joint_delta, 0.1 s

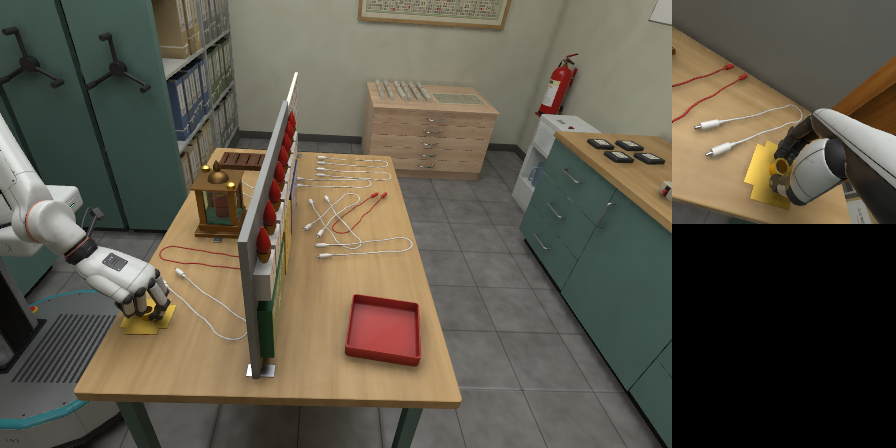R joints 41 26 108 56 26 -91, 595 -333 26, 4 1 -100, 98 -17 4, 24, tips 22 41 177, 33 86 178, 9 86 177, -14 61 80, -31 59 72. Torso joints 471. Base. Camera 993 -990 753, 5 82 -57, 100 -2 6

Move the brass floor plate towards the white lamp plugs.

R500499500496501504486t502524493i498486495m499489496r500500500l501500500 B500500500
